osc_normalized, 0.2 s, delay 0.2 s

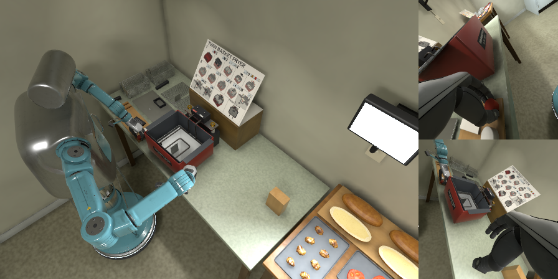R 401 -420 1133, 0 1 -100, 64 76 0, 58, tips 15 10 124, 21 84 125, 4 83 125. L 307 177 825, 0 0 -100, -70 72 0, 23, tips 15 -29 124, 21 -67 125, 4 -68 125. Base. Camera 235 -969 2139, 27 56 -78, 90 -44 -1

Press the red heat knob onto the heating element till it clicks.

[0.000, 0.000, 0.000, 0.000, 0.000, 0.000, -0.22, 0.000, 0.000, 0.000, 0.000, 0.000, 0.000, 0.000, 0.000, 0.000, 0.000, 0.000, 0.115, 0.000, 0.000, 0.000, 0.82, 0.000, 0.000, 0.000, 0.000, 0.000, 0.000, 0.000, 0.000, 0.000, 0.000, 0.000, 0.000]
